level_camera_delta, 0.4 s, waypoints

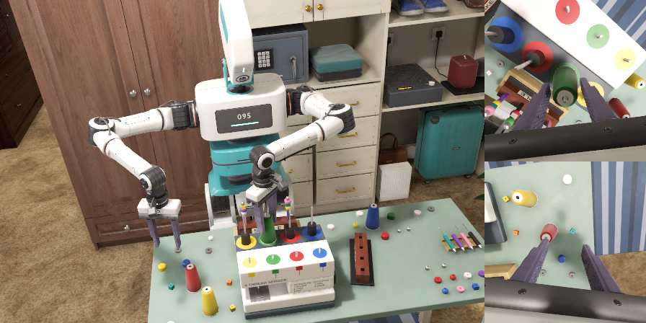R -339 1039 1168, 0 100 -1, -99 0 16, 61. L -8 1013 1199, 0 100 0, -63 0 -78, 55. Base. Camera 1270, -5 54 84, 100 9 0

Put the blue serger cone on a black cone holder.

L505392504500500500500
